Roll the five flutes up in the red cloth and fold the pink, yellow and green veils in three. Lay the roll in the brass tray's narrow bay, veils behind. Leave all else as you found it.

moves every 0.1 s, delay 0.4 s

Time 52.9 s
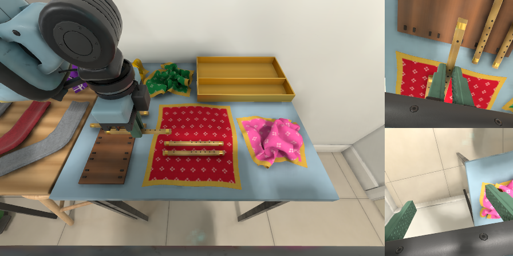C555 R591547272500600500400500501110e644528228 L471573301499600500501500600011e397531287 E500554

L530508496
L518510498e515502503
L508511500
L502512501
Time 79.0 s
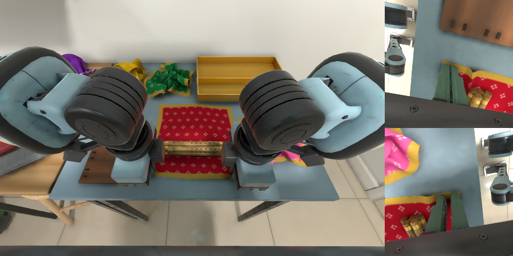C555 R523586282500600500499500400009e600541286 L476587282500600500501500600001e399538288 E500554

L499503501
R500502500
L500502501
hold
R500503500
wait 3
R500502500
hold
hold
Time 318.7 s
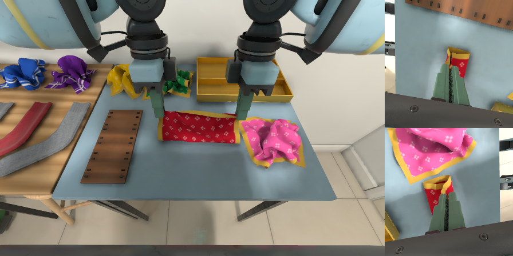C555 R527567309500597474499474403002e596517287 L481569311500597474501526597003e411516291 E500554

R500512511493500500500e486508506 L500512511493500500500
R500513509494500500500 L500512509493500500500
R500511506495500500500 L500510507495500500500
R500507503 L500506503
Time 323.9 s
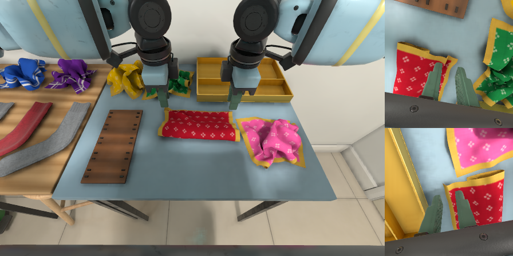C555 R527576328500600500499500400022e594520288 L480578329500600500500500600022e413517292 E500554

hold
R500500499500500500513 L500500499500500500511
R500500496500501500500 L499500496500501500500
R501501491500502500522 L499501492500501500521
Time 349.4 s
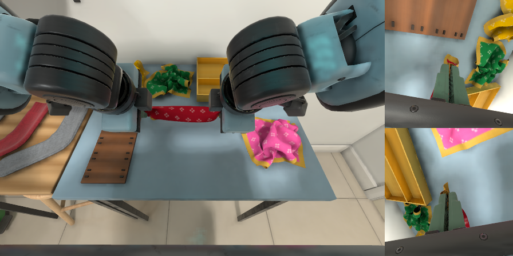C555 R518569315501586551499551414003e595509285 L470571314501586550501450586003e394509281 E500554

R500509509505499500500e496504502 L500508508505500500500
R499509509505499500500e497503502 L500509509505499500500
R500509508505500500500 L500509509504500500500
R500510508504500500500 L499510508504500500500
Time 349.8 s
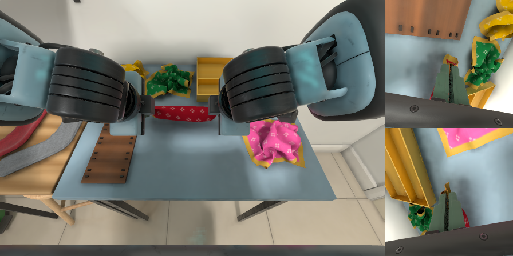C555 R518573318501582557499557418003e594511286 L470574317501582557501443582003e394511282 E500554

R500509508503500500500 L499508508
R500510508502500500500 L500510508502500500500
R500509508502500500500 L501510508502500500500e504505503
R500510507e499504502 L501510508e503503502
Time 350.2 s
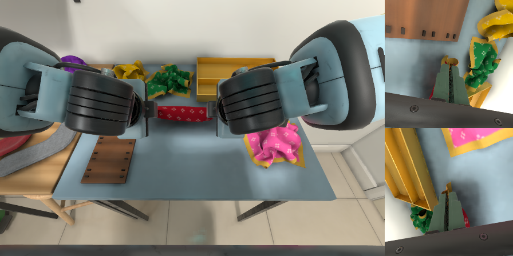C555 R518577321501578563500563422003e593513287 L470578320501578562501438578003e395514284 E500554

R500510506e498506502 L500509507
R500506504e499504501 L499506504
hold
hold
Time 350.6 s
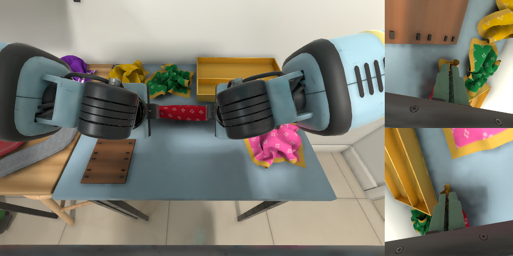C555 R518581325501576565500565424003e592516288 L470582324501576565501435576003e396517285 E500554

hold
hold
hold
hold
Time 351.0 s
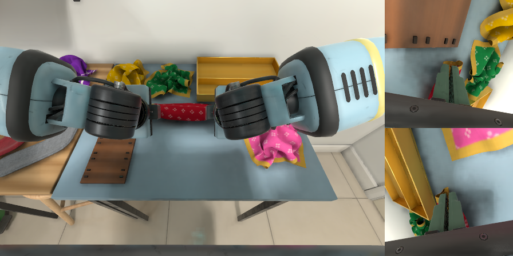C555 R518583327501575566500566425003e592518289 L470584326501575566501434575003e396518285 E500554

hold
hold
R500498501496500500500 L501499500496500500500
R500497501491501500500 L501497500491500500500
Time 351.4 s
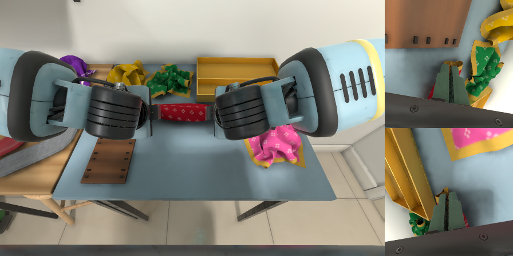C555 R518583327501575566500566425003e592518289 L470585326501576565501435576003e396519285 E500554

R500497501487501501500 L501497501487500500500
R500497501485500501500 L500497501485500500500
R501498501485500500500e503499499 L500498500485500500500e502492499
R500498501485500500500 L500498500485500500500
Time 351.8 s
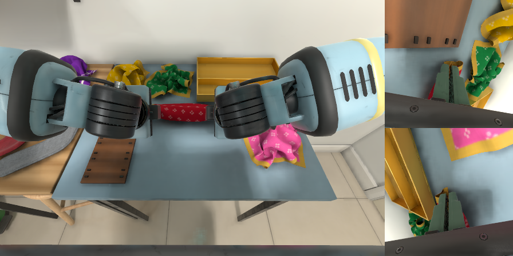C555 R518583327501577564500564423003e592517289 L470585326501577564501436577003e396518285 E500554

R499499501485500500500 L501499501485500500500
R499499501486500500500 L501499501486501500500
R500500501486500500500e495500502 L500499500486501500500
R500500500486500500500 L500500500486500500500
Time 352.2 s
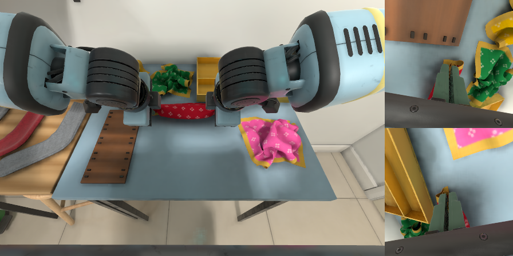C555 R518582327501588547499547412003e593516288 L470584326500588547501453588003e397516285 E500554

R500500501486500500500 L500500500486500499500
R500500501486500500500 L500500500486500499500
R500500501487500500500 L500500501486500500500
R500500501487500500500 L501500501486500500500
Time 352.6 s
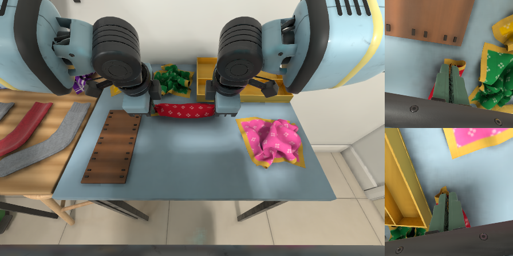C555 R518582328500597526499526403003e591517289 L470583326500596526501474596003e399515286 E500554

R501500501485500500500 L500500501485500500500e513502506
R500500501484500500500 L500500501485500500500
R500501501484500500500 L500500501484500501500
R500501501484500500500 L500502500484500500500
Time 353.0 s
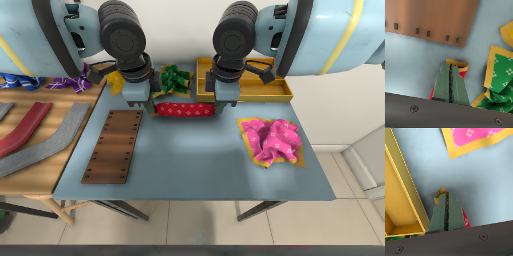C555 R518582328500600505499505400003e588519291 L471583327501600506501494600003e402518288 E500554

R500501502485500500500 L500501500484500500500
R500501501486500500500 L500501500486500500500
R500501500488500499500 L500501500488500500500
R500501500491500499500 L500501501491500500500
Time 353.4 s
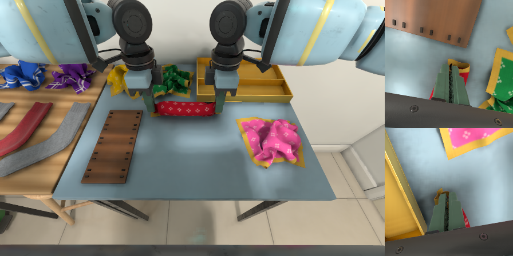C555 R518582328500598479499479402003e580525293 L471583327500598479501521598003e410521292 E500554

R500500501495500500500
L500500500499500500500
hold
hold
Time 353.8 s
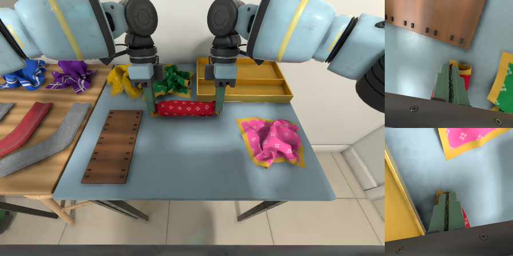C555 R518582328499592462499462408003e574528295 L470584327500592462501538592003e416524294 E500554

hold
hold
hold
hold
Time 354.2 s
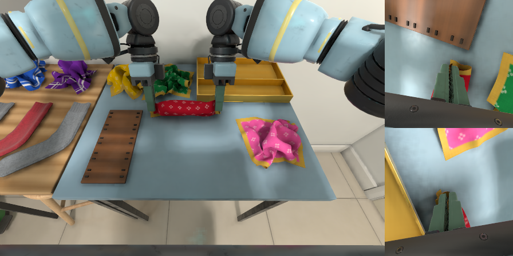C555 R518582328499591457499457409003e572529295 L471584327500591458501542591003e418525295 E500554

hold
R501500503 L500500503
R501500505e495498501 L500500506
R500501507e492497501 L500500507499501500500
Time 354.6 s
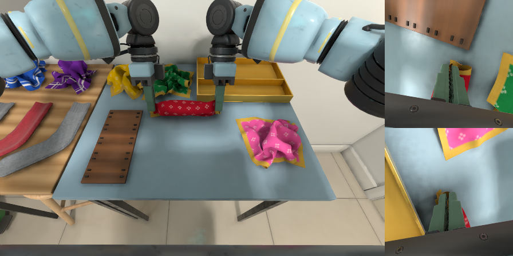C555 R518582328499591458499458409003e572529295 L471584327500591458501542591003e418525294 E500554

R500501508 L499501508
R500502507 L499503508
R500504506501500500500 L500504506
R500506504 L501506503
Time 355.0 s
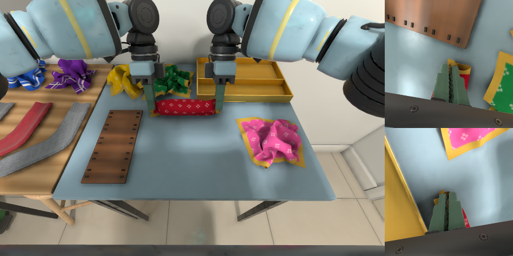C555 R518582330499591457499457409003e571528295 L471584329500591458501542591003e419526295 E500554

R500507502 L500507502
R500505501
L500502500
hold
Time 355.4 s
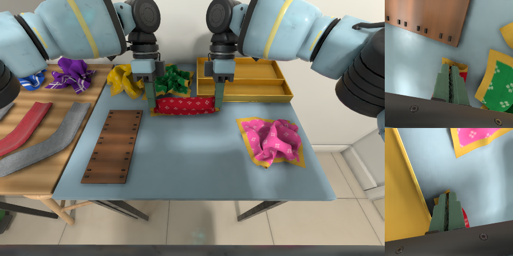C555 R518583333499591458499458409003e568529295 L470585332500591457501543590003e422527295 E500554

hold
hold
hold
hold
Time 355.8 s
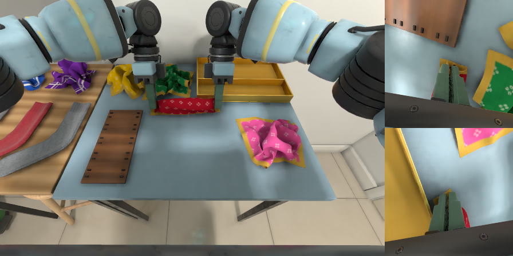C555 R518585333499591458499458409003e567530296 L470586332500591458501543591003e422528296 E500554

hold
hold
hold
hold
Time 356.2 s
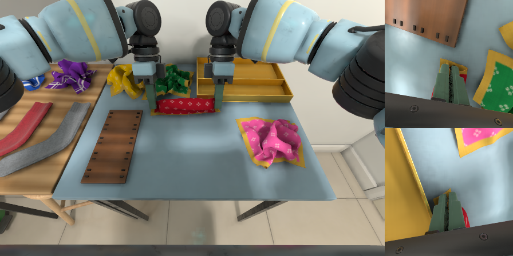C555 R518585333499591458499458409003e567530296 L470586332500591458501542591003e422528296 E500554

hold
hold
hold
hold
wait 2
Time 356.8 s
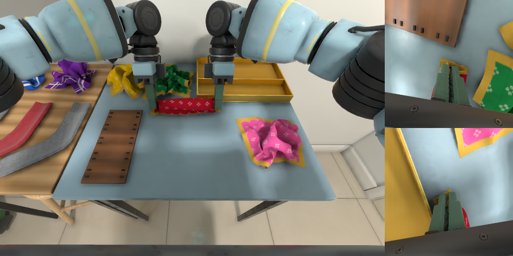C555 R518585333499591458499458409003e567530296 L470586332500591458501542591003e422528296 E500554

hold
hold
hold
hold
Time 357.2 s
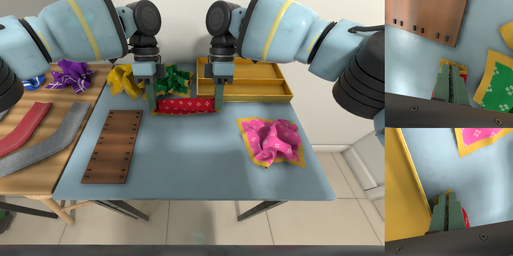C555 R518585333499591458499458409003e567530296 L470586332500591458501542591003e422528296 E500554

hold
hold
hold
hold
hold
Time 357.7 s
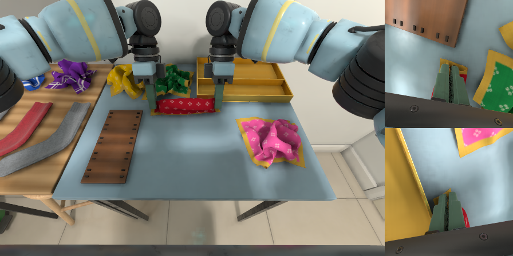C555 R518585333499591458499458409003e567530296 L470586332500591458501542591003e422528296 E500554

hold
hold
hold
hold
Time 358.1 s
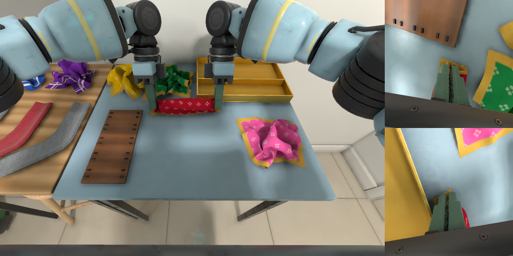C555 R518585333499591458499458409003e567530296 L470586332500591458501542591003e422528296 E500554

hold
hold
hold
R500501500503500500500 L500500500504500501500
R500501499506500500500 L500500500508500501500e488492497
